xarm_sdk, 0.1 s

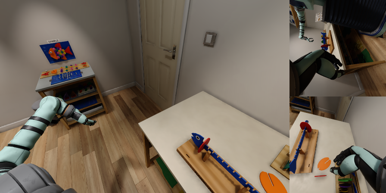R 500 -393 1054, -42 11 -90, 84 42 -34, 16, tips 13 25 105, 18 54 106, 4 53 106. L 319 529 914, 54 -4 -84, 5 100 -1, 10, tips 13 -28 104, 18 -51 105, 3 -51 105. Base. Head 30 33. Camera 124 44 1403, 67 42 -62, 50 -87 -5
right.set_servo_cartesian([499.8, -393.1, 1054.1, -159.2, -15.3, 110.7])
right.set_gripper_position(168)
right.move_thumb(12.9, 25.1, 104.8)
right.move_index(17.7, 53.7, 105.7)
right.move_middle(3.7, 53.4, 105.6)
left.set_servo_cartesian([318.6, 528.9, 913.9, -179.3, 32.7, 177.4])
left.set_gripper_position(110)
left.move_thumb(12.6, -27.8, 104.2)
left.move_index(17.9, -50.9, 105.2)
left.move_middle(3.0, -50.8, 105.0)
base.move(0.0, 0.0, 0.0)
head.move(29.9, 33.0)

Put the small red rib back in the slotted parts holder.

right.set_servo_cartesian([500.6, -392.6, 1034.6, -159.1, -15.3, 110.7])
right.set_gripper_position(169)
right.move_thumb(13.0, 24.7, 104.8)
right.move_index(17.7, 53.6, 105.7)
right.move_middle(3.8, 53.0, 105.1)
left.set_servo_cartesian([318.6, 529.2, 894.6, -179.2, 32.4, 177.4])
left.set_gripper_position(113)
left.move_thumb(12.7, -27.5, 104.3)
left.move_index(17.9, -51.0, 105.2)
base.move(0.1, 0.1, 0.0)
